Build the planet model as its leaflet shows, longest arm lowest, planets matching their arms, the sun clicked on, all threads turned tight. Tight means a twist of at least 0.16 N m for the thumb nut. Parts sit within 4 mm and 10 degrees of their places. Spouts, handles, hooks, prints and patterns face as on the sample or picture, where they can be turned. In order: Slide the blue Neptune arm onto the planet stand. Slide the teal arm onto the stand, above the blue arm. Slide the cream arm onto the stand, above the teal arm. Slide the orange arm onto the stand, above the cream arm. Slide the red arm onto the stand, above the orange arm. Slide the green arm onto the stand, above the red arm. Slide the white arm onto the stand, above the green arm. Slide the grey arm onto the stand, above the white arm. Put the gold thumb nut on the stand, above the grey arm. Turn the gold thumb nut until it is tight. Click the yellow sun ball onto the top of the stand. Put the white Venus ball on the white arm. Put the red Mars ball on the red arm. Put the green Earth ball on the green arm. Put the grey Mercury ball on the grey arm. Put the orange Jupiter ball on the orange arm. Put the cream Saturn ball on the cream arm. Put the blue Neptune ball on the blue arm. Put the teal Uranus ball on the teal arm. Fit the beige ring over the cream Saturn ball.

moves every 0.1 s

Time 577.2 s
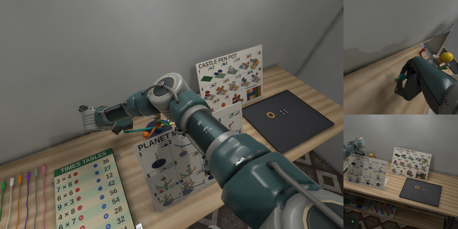C550 R439659366494600504559500581007t517531606i518561608m506543569r490541561l479540555e499572327 E476550

R500502498
hold
hold
R500500499t501502500i501496498l500500499
R500501499t501503499i501495497m500501498r500501498l500501498
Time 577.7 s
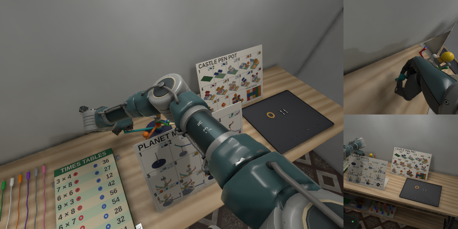C550 R439660366494600504559500581007t518531606i518561608m506543569r490541561l479540555e499572327 E476550

R500502499m500500497r500501497
Rt500504499i501494498m500500497l501501498
Rm500500497r500501497l500501498
R500500498
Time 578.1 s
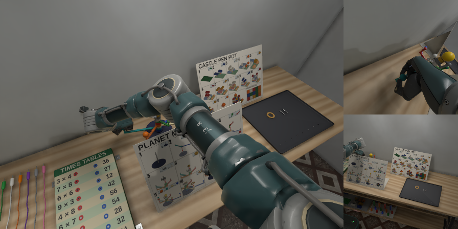C550 R439661366494600504559500581004t518532606i519558606m506544565r490542558l478541553e498573327 E476550

Rt500503499m500501498l500500499
Ri500499500m500501500
Rm500500501r500500501l501499501
Rt499500501i499504502m500499510r500498509l501498508
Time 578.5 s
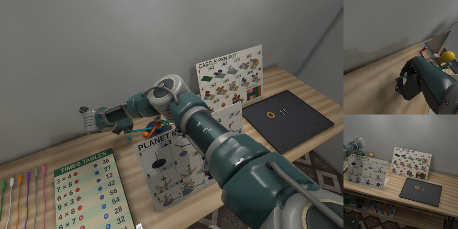C550 R439661366494600504559500581000t518535605i519556606m507545564r490542557l478541552e498573327 E476550

Rt499499501m500499510
hold
hold
Rr500500501
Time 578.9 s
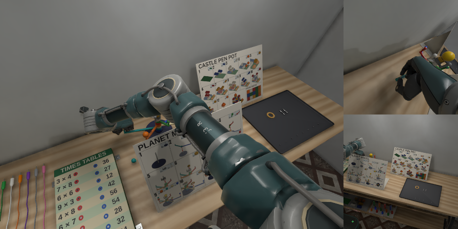C550 R439661366494600504559500581002t517534606i518560608m507544574r490540566l479539559e498573327 E476550

hold
hold
hold
hold
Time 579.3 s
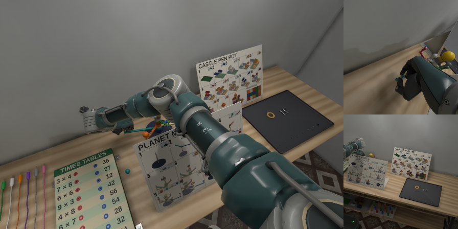C550 R439661366494600504559500581003t517534606i518560608m507544574r490540566l479540560e498573327 E476550

hold
hold
hold
hold
